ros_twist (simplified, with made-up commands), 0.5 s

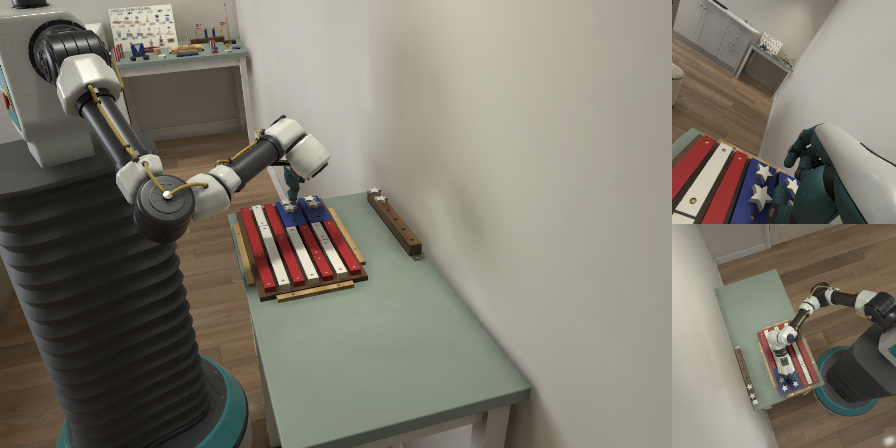R 399 -257 87, 6 34 -94, 42 84 33, 11, tips 17 28 106, 18 66 108, 6 43 74, -10 40 65, -21 40 59. Base. Camera -209 -1294 663, 51 71 -49, 80 -60 -4

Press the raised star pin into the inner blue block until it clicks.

twist: {linear: {x: -0.003, y: 0.000, z: -0.002}, angular: {x: 0.00, y: 0.00, z: 0.00}}
gripper: {position: 0.011}
thumb: {thumb_x: 0.000, thumb_y: 0.000, thumb_z: 0.000}
index: {index_x: 0.000, index_y: 0.000, index_z: 0.000}
middle: {middle_x: 0.000, middle_y: 0.000, middle_z: 0.000}
ring: {ring_x: 0.000, ring_y: 0.000, ring_z: 0.000}
little: {little_x: 0.001, little_y: -0.001, little_z: 0.002}
cmd_vel: {linear: {x: 0.000, y: 0.000}, angular: {z: 0.000}}
